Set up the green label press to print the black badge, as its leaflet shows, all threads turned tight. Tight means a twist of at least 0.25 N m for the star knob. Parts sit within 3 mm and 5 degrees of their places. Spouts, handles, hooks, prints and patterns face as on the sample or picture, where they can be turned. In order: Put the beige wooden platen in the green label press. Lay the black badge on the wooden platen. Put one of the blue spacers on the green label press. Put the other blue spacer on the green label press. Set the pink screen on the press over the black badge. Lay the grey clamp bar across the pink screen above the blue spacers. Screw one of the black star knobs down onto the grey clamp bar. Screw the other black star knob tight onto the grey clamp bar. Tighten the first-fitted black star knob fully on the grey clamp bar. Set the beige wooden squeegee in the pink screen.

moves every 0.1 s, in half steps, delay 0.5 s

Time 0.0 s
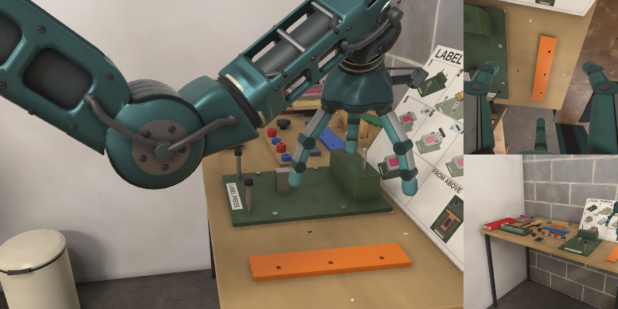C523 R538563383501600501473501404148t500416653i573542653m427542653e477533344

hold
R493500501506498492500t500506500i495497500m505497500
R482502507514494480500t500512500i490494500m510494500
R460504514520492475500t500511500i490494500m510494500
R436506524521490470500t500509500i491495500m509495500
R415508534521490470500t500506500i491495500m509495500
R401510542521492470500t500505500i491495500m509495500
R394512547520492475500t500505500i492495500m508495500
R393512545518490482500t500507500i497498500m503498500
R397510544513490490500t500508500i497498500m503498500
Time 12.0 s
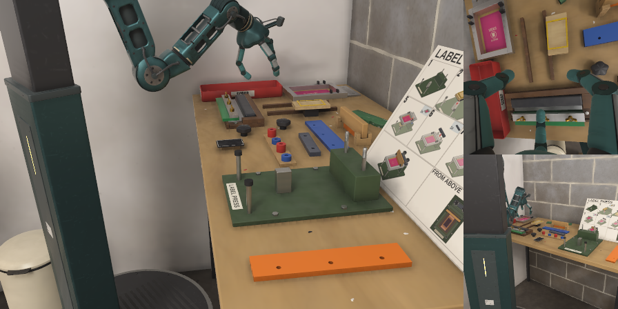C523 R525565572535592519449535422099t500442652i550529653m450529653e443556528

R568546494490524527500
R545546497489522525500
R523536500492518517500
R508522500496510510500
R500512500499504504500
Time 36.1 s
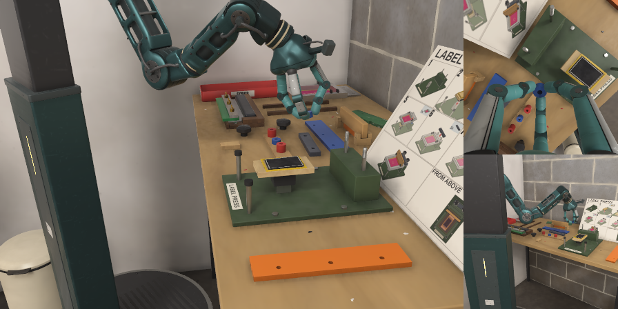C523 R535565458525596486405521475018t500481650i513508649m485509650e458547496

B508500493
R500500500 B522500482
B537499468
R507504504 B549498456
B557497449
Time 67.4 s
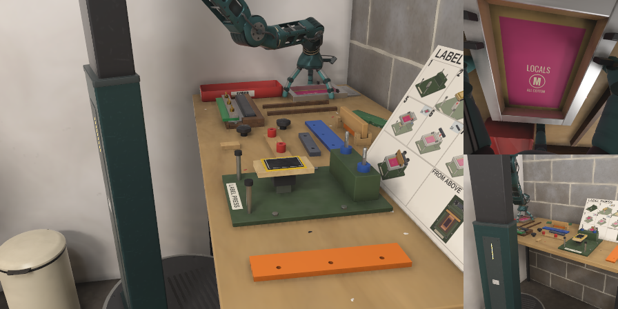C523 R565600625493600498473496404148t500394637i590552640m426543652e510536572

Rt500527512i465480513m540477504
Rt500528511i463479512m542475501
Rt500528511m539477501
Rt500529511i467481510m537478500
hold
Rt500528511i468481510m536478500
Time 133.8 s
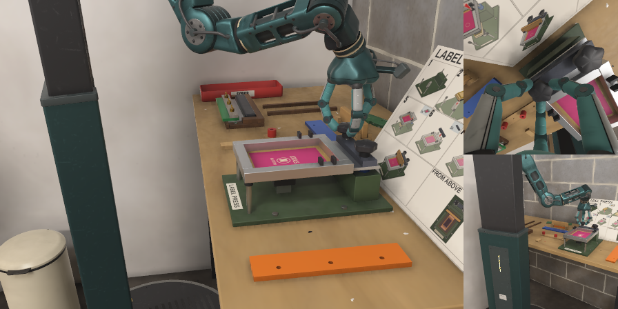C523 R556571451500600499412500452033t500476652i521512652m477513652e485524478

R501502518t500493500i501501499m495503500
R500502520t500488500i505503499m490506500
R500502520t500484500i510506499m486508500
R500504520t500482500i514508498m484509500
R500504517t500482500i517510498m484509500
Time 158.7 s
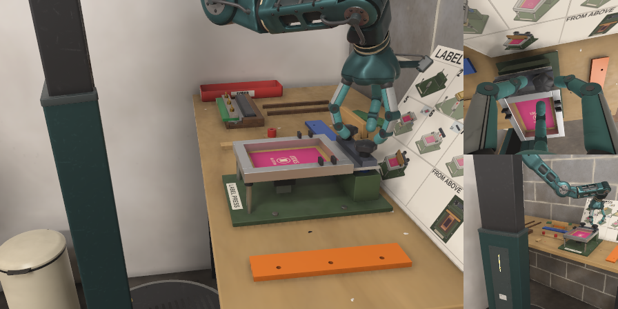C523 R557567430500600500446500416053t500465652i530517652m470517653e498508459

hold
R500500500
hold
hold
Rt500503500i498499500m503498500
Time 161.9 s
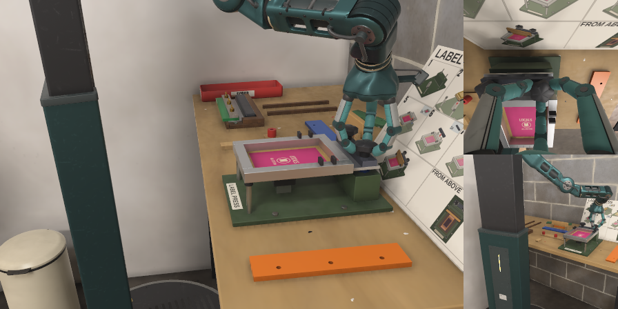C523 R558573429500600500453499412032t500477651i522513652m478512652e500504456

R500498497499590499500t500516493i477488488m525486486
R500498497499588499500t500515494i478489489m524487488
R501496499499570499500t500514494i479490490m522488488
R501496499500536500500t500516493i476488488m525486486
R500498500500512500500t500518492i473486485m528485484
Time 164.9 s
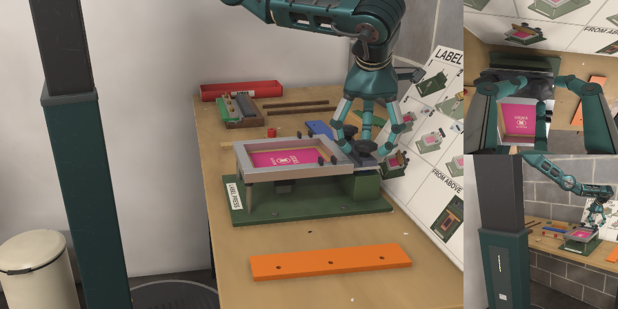C523 R558572429500600500468500405054t500465653i530518653m469518653e503500454

Rt500500499i495497500m505497500
Rt500506498i493496497m506496497
Rt500515494i483490491m517490491
Rt500524489i473485483m526485483
Rt500525488i471483481m528483482
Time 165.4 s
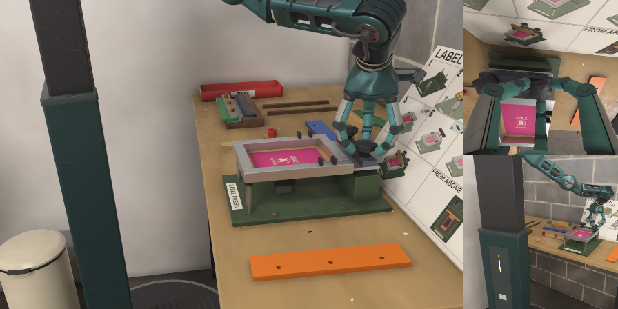C523 R558573429500600500468500405037t500472653i523513653m477513653e504499454

Ri472484482
R500498500500506500500
R500498500500536500500
R499498499500568500500
R497498500500584500500
R499498501500588500500
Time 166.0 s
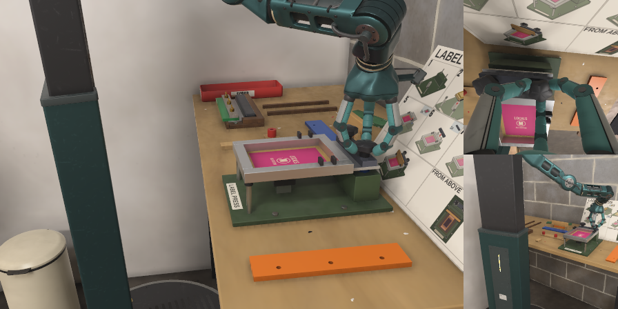C523 R558573428500600500468500405032t500474652i520512652m479512652e504499454

R499498501499590499500
R500498503499588499500i475485484m528483482
R500498503499568499500
R501498504500548500500
R501500501500496500500
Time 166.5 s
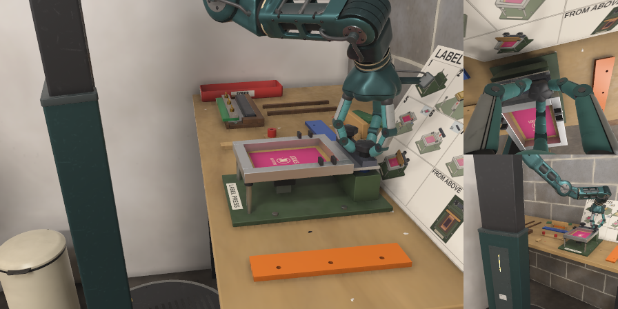C523 R558573428500600500429500429032t500474652i519511652m479512652e495511460

R501500501m528482482
Rm528482482
Ri476486485m528482482
Rm528482482
R500500503500502500500m528481482
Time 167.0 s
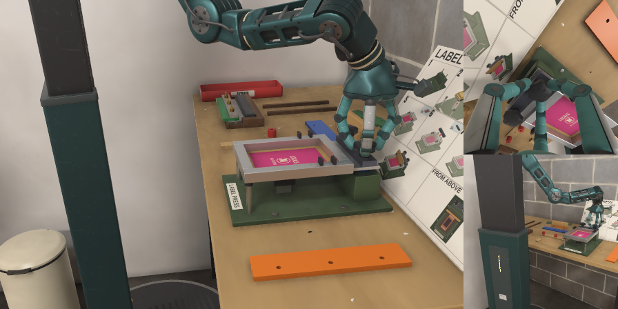C523 R557573428500600500403500477032t500474652i518511651m478512652e490518467

R500500503500518500500m527481482
R500500503500538500500m527481482
R500498503500534500500i477486485m527481482
R501498504500518500500i477486486m528481482
Ri477486486m527480482
Ri477486486m527480482
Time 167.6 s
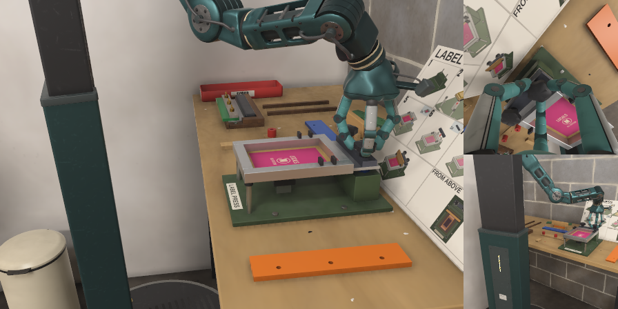C523 R557573428500600500405500469031t500474652i518511651m479512652e490517466

R501500501500500500500i477486486m527480482
Ri477486486m527480482
Ri477486486m527479482
Ri477486486m527479482
Rt499524488i478486487m527481483
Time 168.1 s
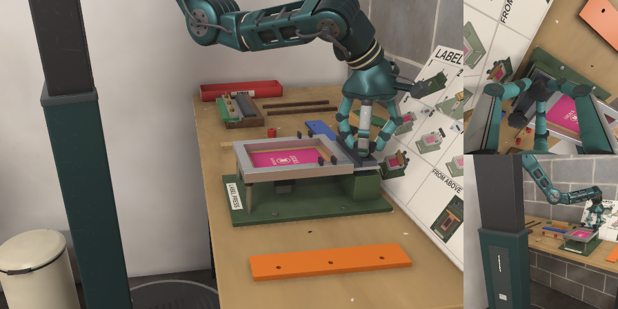C523 R557573428500600500401500486032t500473652i518510651m478513652e489519468

Rt500512496i489493495m513490494
R500498503500506500500t500499500i500500501m501500500
Ri501500500m499500500
R503498503t500499500i501501500m499501500
R501492501t500499500i501500499m499501500
R500484500t500497500i501501499m498501500
R499468504496498499500t500493499i509505499m493504499
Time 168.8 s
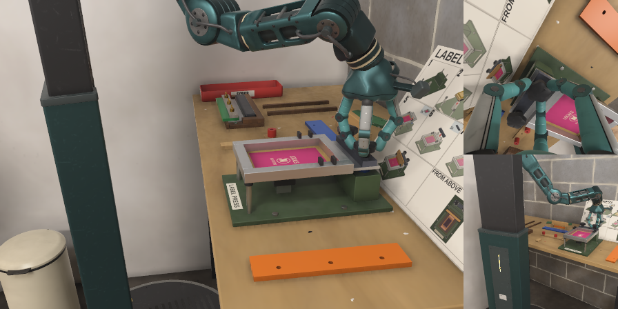C523 R557573428500600500401500484033t500472653i518511652m478513652e489518468

R501452513492490494500t500495500i511506500
R507450533486480492500t500497500i508505501m496503500
R514456557483474489500i503502501
R521472583484472487500
R527484600486472486500
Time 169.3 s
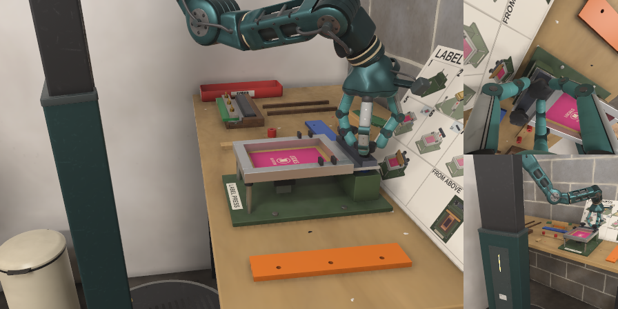C523 R557571428500600500401500486039t500470653i522513652m475514653e489519468

R528496607486472486500
R528502610489472486500
R528506607492472486500
R528510607494472489500
R530512609494472494500
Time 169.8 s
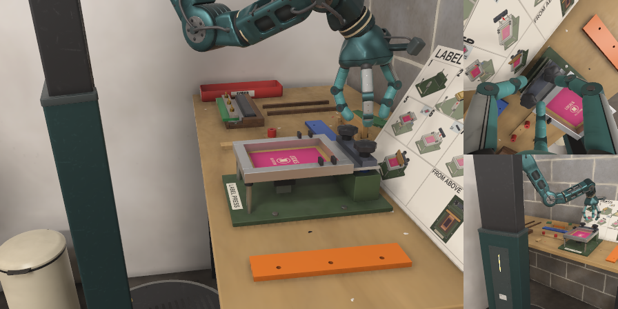C523 R561560442511599488406507467054t500465653i531518653m469518653e484525478

R531512607494472503500
R533514606493474510500
R534514607492474517500
R534518607489474520500
R531522607484476521500
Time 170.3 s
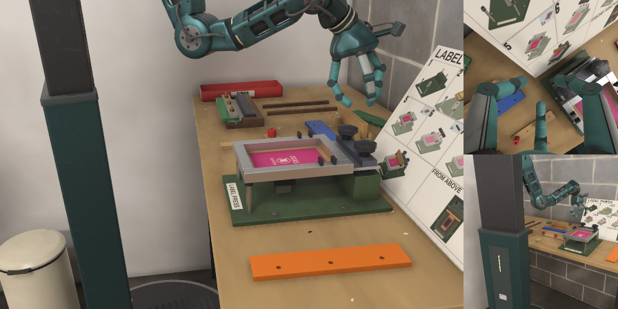C523 R567560467525595484417513446054t500465653i531518653m469518653e479528488

R530530603483476523500
R528536596482476521500
R524542578482476521500
R516548555480476520500
R508544531484478516500
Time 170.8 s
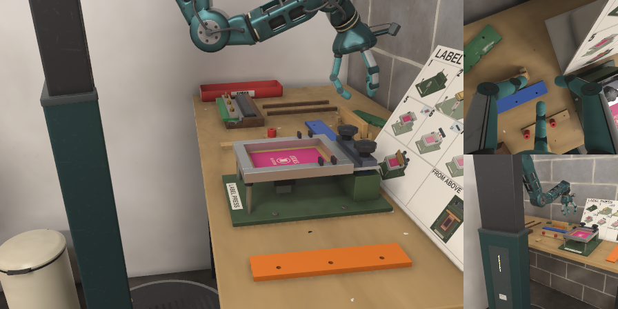C523 R575564495520596482432500427054t500465653i531518653m469518653e488526497

R504532513489484511500
R501516501494492506500
R499506499
hold
hold
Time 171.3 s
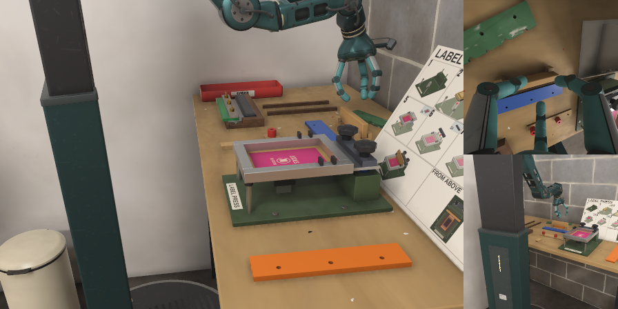C523 R581574517507594467451474417054t500465653i531518653m469518653e503515509

hold
hold
hold
R499502501
hold
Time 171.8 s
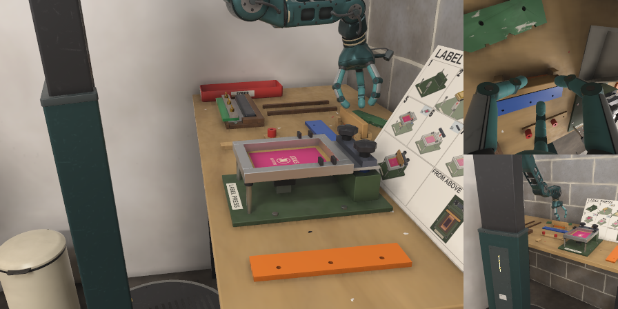C523 R581579518504593462459467415054t500465653i531518653m469518653e507512511

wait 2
R497508500t500504500i497498500m503498500
R494518500t500504499i496498499m504498499
R494536500t500509498i490494497m510494497
R499544501t500501500i499499500m501499500
R500540500t500505498i494496498m506496498
R500526500t500497501i503502502m497502502
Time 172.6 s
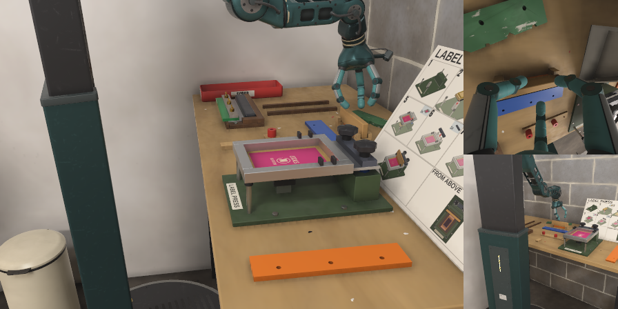C523 R581579518504593462459467415054t500465653i531518653m469518653e507512511

R500512500
R500504500
Rm498501500
hold
Rt500503500i497498500m503498500
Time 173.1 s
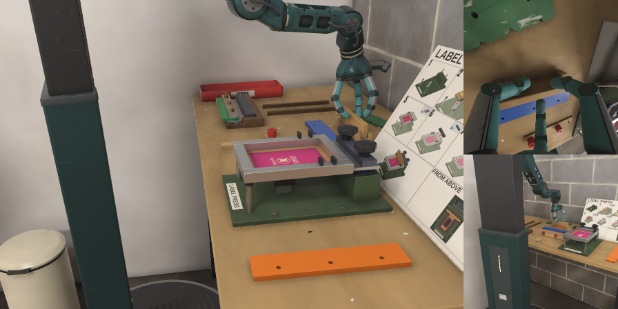C523 R580587518504593462459467415040t500471652i525514651m476514651e508511511

Rt500505500i495497500m504498500
Rt500505500i495497499m504498500
Rt500505500i495497500m505497500
Rt500505500i495497500
Rt500505500m504497500
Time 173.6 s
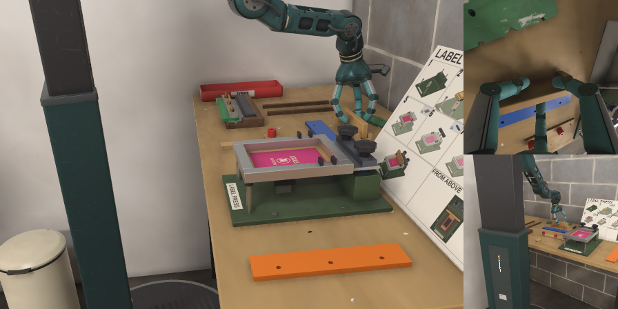C523 R580589518504593462459467415046t500469652i527516653m473516652e509511511

Rt500505500i495497500m505497500
Rt500505500i495497500m505497500
Rt500505500i495497500m501500500
Rt500505500i494497499
Rt500505500i494497499
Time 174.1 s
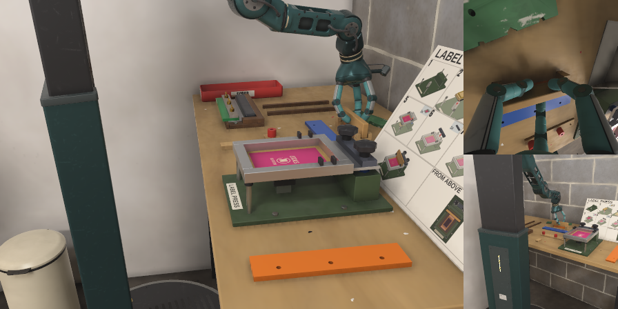C523 R580589518504593462459467415030t500477652i520511653m479512653e509511511

Rt500505500i494497499
Rt500499500i495497500
Rt500498500i495497500
Ri494497500
Rt500504498i495497497m507496497
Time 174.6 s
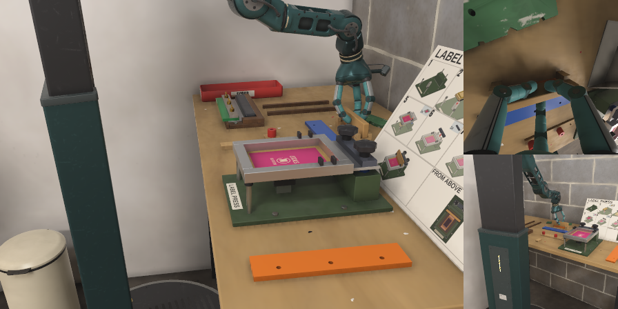C523 R580589518504593462459467415019t500484653i513508653m480511654e509511511

Rt500511496i488493492m514492494
Rt500515493i482490487m521488489
Rt500513493i482490486m522487487
Ri483490488m522487488
Rt500509495
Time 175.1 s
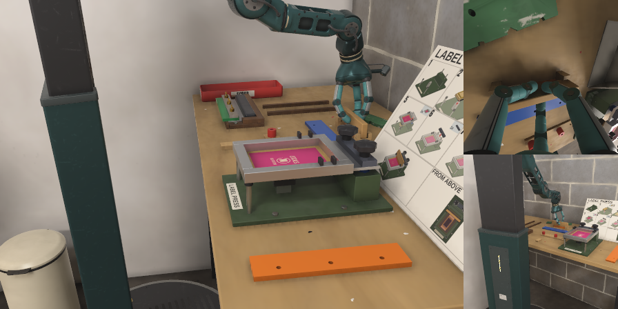C523 R580589518504593462459467415017t500485653i509505654m479512654e509511511

Ri484491488
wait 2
R501490501
R501476501
R500454497504498496500
R497438492508498492500
R487428479516496484500
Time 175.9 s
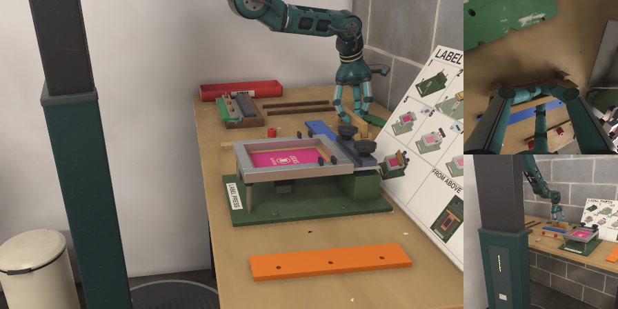C523 R580589518504593462459467415009t500493650i506503651m480512653e509511511

R477426463520496477500
R467430442521494473500
R460438426520494472500
R453448417520494472500
R449458409517494472500
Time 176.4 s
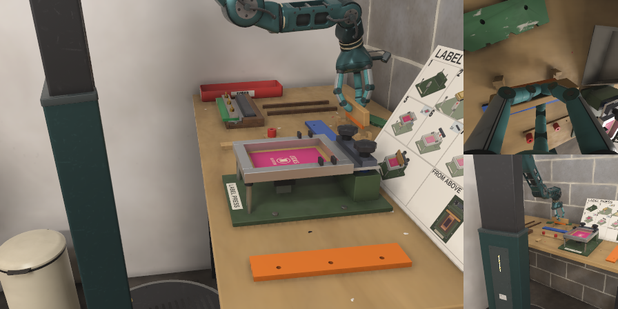C523 R580579518509594467458473413008t500493650i506503651m480512653e504515509

R449466407513496473500
R451472405507498476500
R451476405500500483500
R449478407494500492500
R449478407490502501500
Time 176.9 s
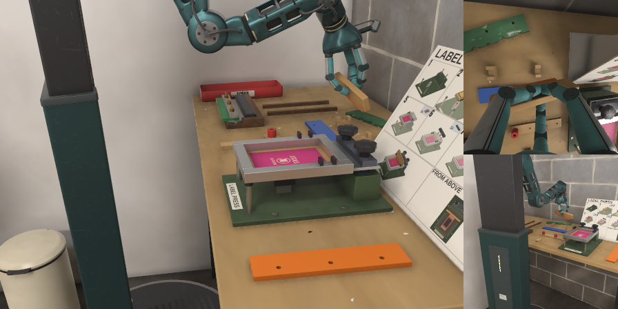C523 R571563501533593486460500408008t500493650i506503651m480512653e484527498

R451480405487504507500
R453482405484506513500
R453486405483506517500
R452492407482506521500
R453502408482506527500
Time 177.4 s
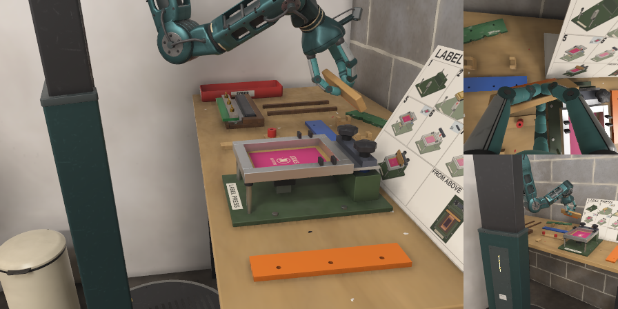C523 R559555477548587489463509408008t500493650i506503651m480512653e469531492

R459518419483508534500
R467532431486508537500
R479544453489508537500
R489546475490506535500
R497538492492504531500
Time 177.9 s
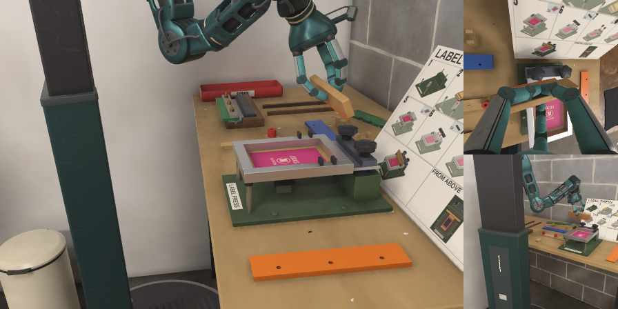C523 R546552452536590475459491409008t500493650i506503651m480512653e471530485

R501526499494504523500
hold
R500502500499502504500
hold
hold
